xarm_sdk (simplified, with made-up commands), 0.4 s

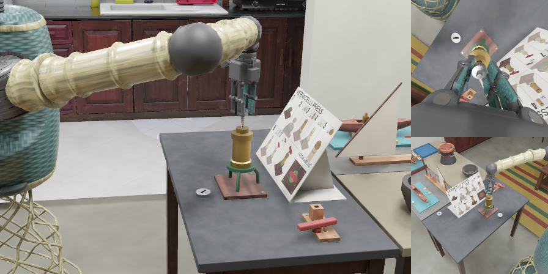R 726 -148 263, 0 1 -100, 94 34 0, 28. Camera 78 -1743 791, 30 89 -34, 95 -31 2
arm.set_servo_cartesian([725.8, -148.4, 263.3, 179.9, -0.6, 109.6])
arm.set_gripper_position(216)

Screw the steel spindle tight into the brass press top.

arm.set_servo_cartesian([725.5, -150.7, 261.2, 180.2, 0.1, 62.0])
arm.set_gripper_position(129)
